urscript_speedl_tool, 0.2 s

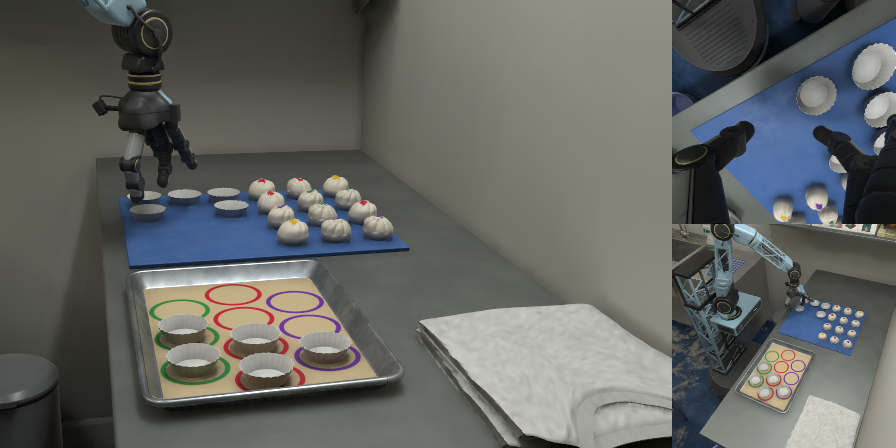R -333 425 1575, 1 100 2, 26 -2 96, 78, tips 0 -51 176, 30 124 157, 0 50 178, -30 122 159. Base. Camera 523, 1 30 95, 100 -3 0

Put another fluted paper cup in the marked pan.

speedl(in_tool([0.105, 0.160, 0.019, -0.03, 0.01, -0.01]), a=5)
rq_move(124)
set_thumb([0.000, 0.000, 0.000])
set_index([0.000, 0.000, 0.000])
set_middle([0.000, 0.000, 0.000])
set_ring([0.000, 0.000, 0.000])
set_base([0.000, 0.000, 0.00])
